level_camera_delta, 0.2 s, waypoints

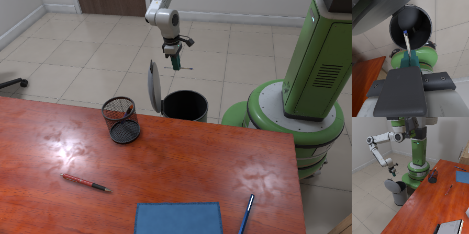R -24 689 956, 12 99 -5, 31 1 95, 7. Camera 1278, -3 73 68, 100 4 0

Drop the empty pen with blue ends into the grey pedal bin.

R504579502499500499493
